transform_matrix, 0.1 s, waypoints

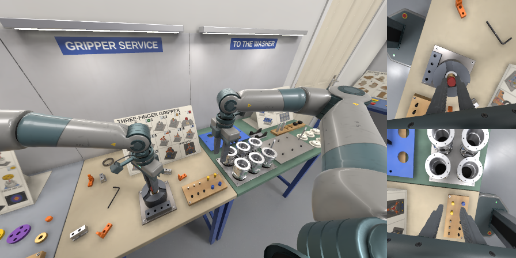R 463 -315 161, 0 0 -100, -100 2 0, 43. L 482 -11 88, 0 0 -100, 86 50 0, 21. Base. Camera 135 -38 588, 75 -34 -57, -41 -91 0
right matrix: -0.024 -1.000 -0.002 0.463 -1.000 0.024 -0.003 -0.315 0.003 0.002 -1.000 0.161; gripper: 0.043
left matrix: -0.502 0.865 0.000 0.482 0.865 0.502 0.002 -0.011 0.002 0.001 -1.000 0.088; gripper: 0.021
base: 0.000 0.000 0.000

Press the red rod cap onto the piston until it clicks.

right matrix: -0.024 -1.000 -0.002 0.463 -1.000 0.024 -0.004 -0.315 0.004 0.002 -1.000 0.161
left matrix: -0.501 0.865 0.002 0.482 0.865 0.501 -0.007 -0.011 -0.008 -0.002 -1.000 0.088; gripper: 0.000
base: 0.000 0.000 -0.001
